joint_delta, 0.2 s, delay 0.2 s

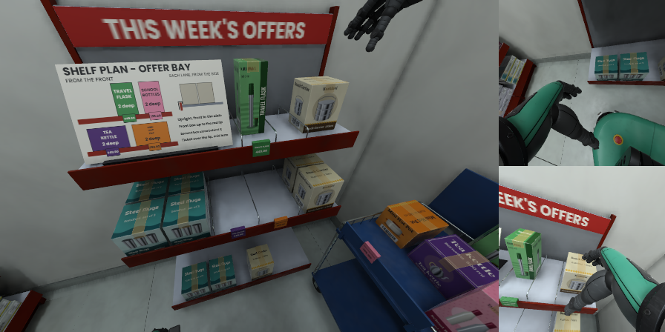R joints -31 133 54 74 124 -55 25, 584 -258 1429, 21 38 -90, 97 0 23, 96, tips 15 -12 123, 21 105 124, 4 106 126, -13 106 122, -28 104 102. L joints -32 38 -30 98 -20 -44 113, 164 255 627, -4 -31 -95, -66 -71 25, 96, tips 15 12 123, 21 -106 124, 4 -106 125, -12 -107 122, -28 -104 102. Torso joints 357. Base. Head 0 36. Camera 99 -4 1428, 79 0 -61, 0 -100 0

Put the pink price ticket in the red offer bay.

R498504500498500500501500t500500500i500501500m500500500r500500500l500500501 L501501500499502502499500 B490485476
